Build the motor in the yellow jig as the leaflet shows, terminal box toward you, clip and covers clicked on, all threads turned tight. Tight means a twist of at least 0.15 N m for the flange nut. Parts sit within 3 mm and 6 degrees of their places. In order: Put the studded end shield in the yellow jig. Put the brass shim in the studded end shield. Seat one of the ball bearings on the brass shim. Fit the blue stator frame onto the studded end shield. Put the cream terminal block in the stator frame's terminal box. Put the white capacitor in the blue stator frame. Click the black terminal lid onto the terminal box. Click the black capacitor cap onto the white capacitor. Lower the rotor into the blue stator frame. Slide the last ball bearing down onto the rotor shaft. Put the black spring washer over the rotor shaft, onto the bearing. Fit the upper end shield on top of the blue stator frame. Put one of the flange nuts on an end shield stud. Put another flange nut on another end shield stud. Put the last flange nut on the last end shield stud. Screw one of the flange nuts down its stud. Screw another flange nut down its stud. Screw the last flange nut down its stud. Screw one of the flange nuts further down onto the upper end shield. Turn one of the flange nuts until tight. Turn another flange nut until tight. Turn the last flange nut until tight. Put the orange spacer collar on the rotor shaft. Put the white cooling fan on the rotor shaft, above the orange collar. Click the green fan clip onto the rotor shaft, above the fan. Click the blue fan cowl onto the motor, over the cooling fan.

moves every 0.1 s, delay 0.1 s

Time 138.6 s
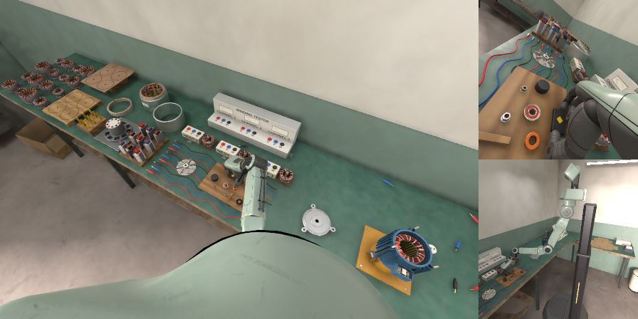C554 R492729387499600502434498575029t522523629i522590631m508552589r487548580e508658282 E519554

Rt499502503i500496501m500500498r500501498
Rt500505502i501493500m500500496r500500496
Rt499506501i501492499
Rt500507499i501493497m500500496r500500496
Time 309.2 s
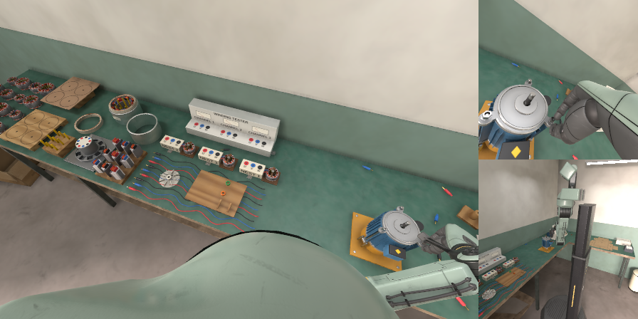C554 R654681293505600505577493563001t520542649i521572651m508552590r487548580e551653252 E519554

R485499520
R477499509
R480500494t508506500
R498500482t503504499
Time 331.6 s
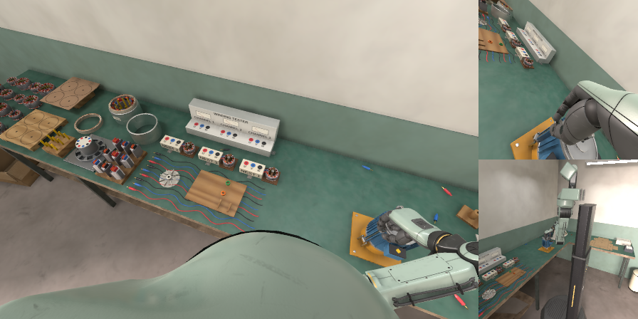C554 R623681304499600507484493598000t520543648i522571650m508552590r487548580e554652254 E519554

R503500520
R485500511
R475501497
R481501486t504504500
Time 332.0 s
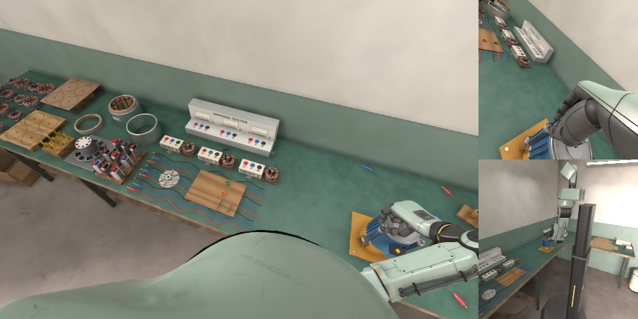C554 R624681310499600507484493598004t516538649i522571650m508552590r487548580e555651256 E519554

R497501481t506507500
R515500489t502502500
R524500502t500501500
R517500515t499500500
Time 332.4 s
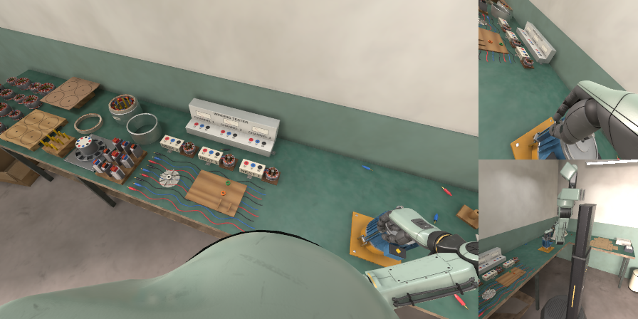C554 R623681304499600507484493598000t520542649i522571650m508552590r487548580e554652254 E519554

R505500521
R486501511
R476501498
R482501487
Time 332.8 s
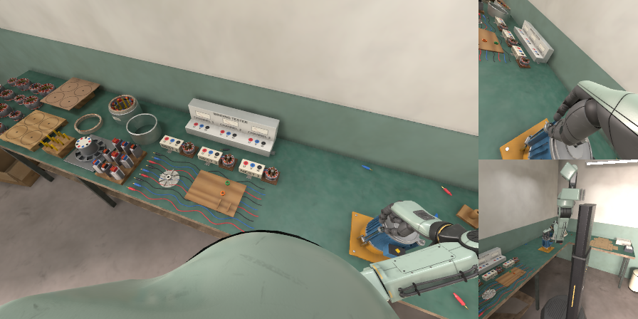C554 R624681310499600507484493598005t517537650i522571650m508552590r487548580e554651256 E519554

R497500482t503507498
R515500489t501502499
R525501502
R517500515t500499500
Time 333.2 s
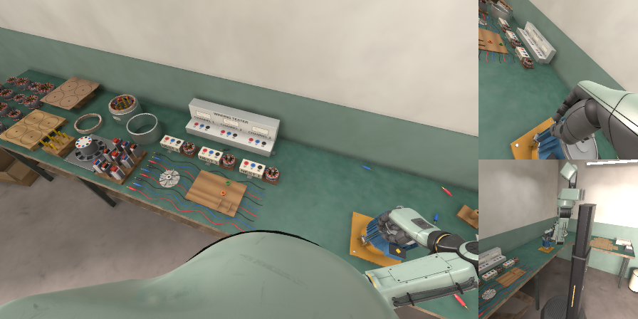C554 R623681304499600507484493598000t520543648i522570650m508552590r487548580e554652254 E519554

R505500521
R486501511
R476501497
R481501486
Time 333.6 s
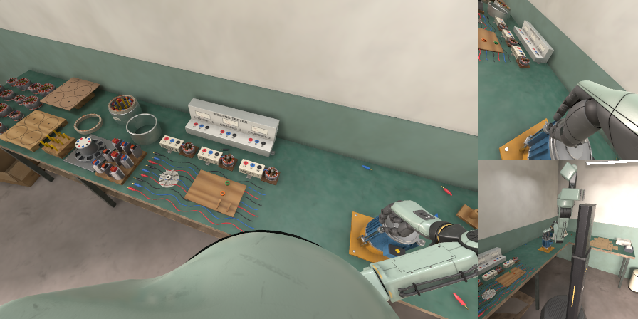C554 R623681310499600507484493598004t516538649i522571650m508552590r487548580e554651256 E519554

R497500481t504507499
R516500489t501502500
R525501503
R517500515t499499500
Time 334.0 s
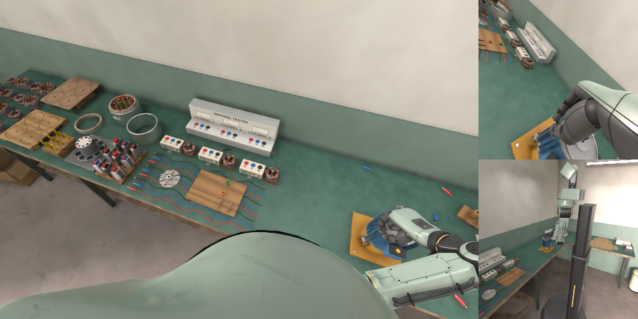C554 R623681304499600507484493598000t520543648i522570650m508552590r487548580e554652254 E519554

R507502521t500499500i499504501
R491503512i499501500
R478502498t501501500i499500500
R480501486
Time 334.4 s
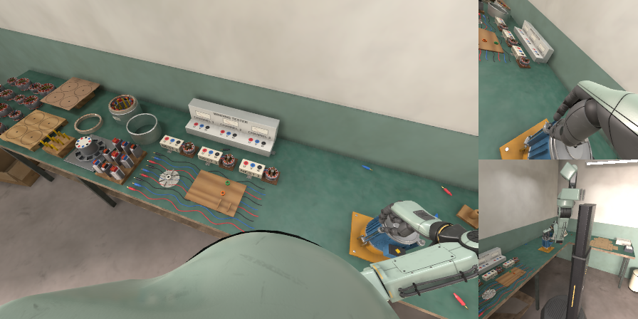C554 R624681310499600507484493598003t516539649i522571650m508552590r487548580e554651256 E519554

R493500481t507506500
R514500489t502503500
R525501502t500501500
R518500515
